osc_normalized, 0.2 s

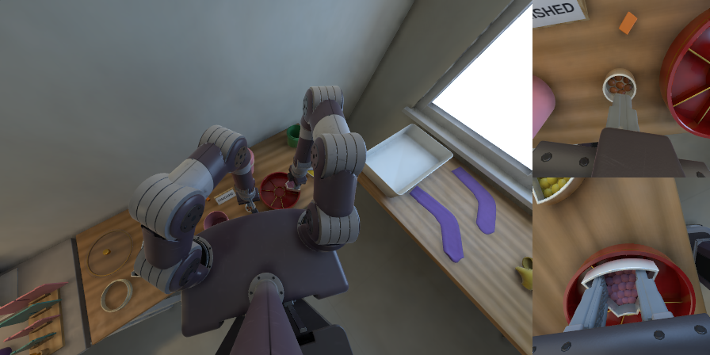R 337 -242 81, 1 0 -100, -100 -9 -1, 37. L 283 1 83, 0 0 -100, 0 -100 0, 0. Base. Camera 4 -16 911, 43 -10 -90, -23 -97 0

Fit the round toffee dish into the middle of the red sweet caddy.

[0.002, 0.001, -0.007, 0.000, 0.000, 0.000, 0.12, -0.002, 0.005, -0.018, 0.000, 0.000, 0.000, 1.00, 0.000, 0.000, 0.000]
